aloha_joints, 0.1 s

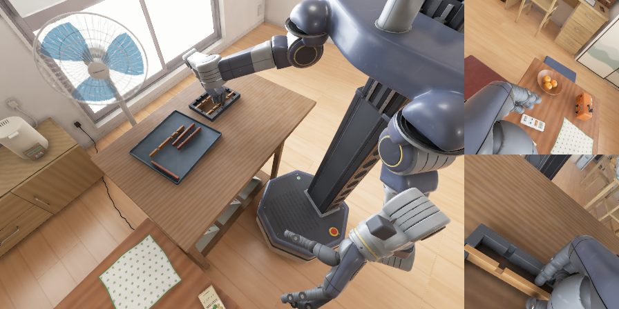R joints 26 73 105 54 -100 -106 160, 287 -498 25, -5 5 -100, -46 89 6, 8, tips 15 29 125, 15 61 126, 7 44 68, -10 41 60, -22 41 54. L joints 77 31 -38 141 44 -103 91, 404 299 306, 67 -55 -50, -46 -84 31, 96, tips 15 12 123, 21 -106 124, 4 -106 125, -13 -107 122, -28 -104 102. Torso joints 537. Base. Camera 514 338 815, -17 -54 -82, -93 37 -5
[1.349, 0.549, -0.665, 2.453, 0.761, -1.800, 1.595, 1.00, 0.015, 0.012, 0.123, 0.021, -0.106, 0.124, 0.004, -0.106, 0.125, -0.013, -0.107, 0.122, -0.028, -0.104, 0.102, 0.461, 1.279, 1.838, 0.937, -1.739, -1.849, 2.799, 0.08, 0.015, 0.029, 0.125, 0.015, 0.061, 0.126, 0.007, 0.044, 0.068, -0.010, 0.041, 0.060, -0.022, 0.041, 0.054, 0.537, 0.000, 0.000, 0.000]

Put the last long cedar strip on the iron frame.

[1.349, 0.549, -0.665, 2.453, 0.762, -1.800, 1.594, 1.00, 0.015, 0.012, 0.123, 0.021, -0.106, 0.124, 0.004, -0.106, 0.125, -0.013, -0.107, 0.122, -0.028, -0.104, 0.102, 0.461, 1.279, 1.838, 0.937, -1.739, -1.849, 2.798, 0.09, 0.015, 0.030, 0.125, 0.015, 0.063, 0.125, 0.007, 0.044, 0.069, -0.010, 0.039, 0.063, -0.021, 0.039, 0.058, 0.537, 0.000, 0.000, 0.000]
